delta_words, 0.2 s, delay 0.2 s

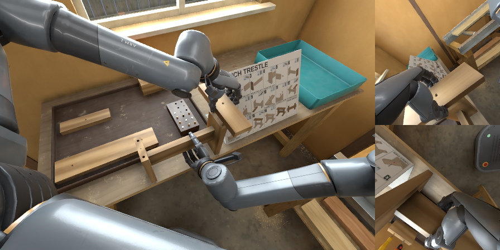R 16 554 331, -43 1 90, 1 100 0, 63, tips 17 4 124, 27 84 125, 6 84 124, -16 85 121. L 111 400 378, 0 100 0, -90 0 -43, 53, tips 17 -13 124, 27 -83 125, 6 -83 125, -16 -84 121. Base. Camera 1498, 0 80 60, 100 0 0

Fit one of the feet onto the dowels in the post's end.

R right 1 down 6 near 1 tipaway 0 close 15t505552487i501477497m497487498r496495500 L left 6 down 30 near 2 tipright 1 close 15t505454484i498529494m500516497r501507499 B500500500
